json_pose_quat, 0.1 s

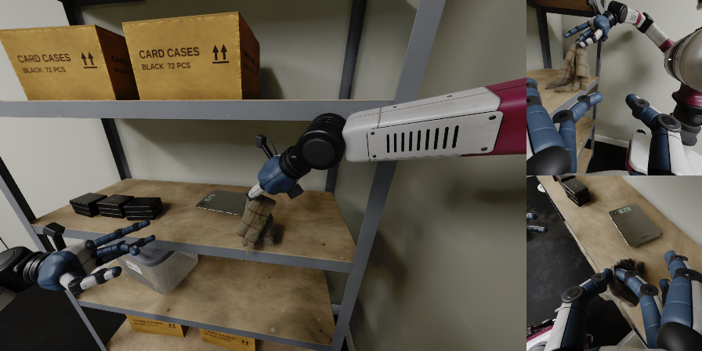R 563 168 1149, 36 64 -68, 91 -39 11, 0, tips 0 -10 146, 23 78 145, 0 6 148, -23 78 145. L 350 384 1063, 30 -95 10, -95 -29 6, 34, tips 0 26 145, 23 -103 129, 0 -25 147, -23 -103 129. Camera 180 28 1363, 88 28 -38, 30 -95 0
{"right": {"position": [0.563, 0.168, 1.149], "rotation": [0.175, -0.752, -0.524, -0.360], "gripper": 0.000, "thumb": [0.000, -0.010, 0.146], "index": [0.023, 0.078, 0.145], "middle": [0.000, 0.006, 0.148], "ring": [-0.023, 0.078, 0.145]}, "left": {"position": [0.350, 0.384, 1.063], "rotation": [0.458, 0.552, -0.380, 0.584], "gripper": 0.034, "thumb": [0.000, 0.026, 0.145], "index": [0.023, -0.103, 0.129], "middle": [0.000, -0.025, 0.147], "ring": [-0.023, -0.103, 0.129]}}

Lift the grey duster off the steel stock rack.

{"right": {"position": [0.525, 0.183, 1.170], "rotation": [0.212, -0.729, -0.559, -0.334], "thumb": [0.000, 0.021, 0.126], "middle": [0.000, -0.040, 0.112]}, "left": {"thumb": [0.000, 0.027, 0.145], "middle": [0.000, -0.025, 0.146]}}
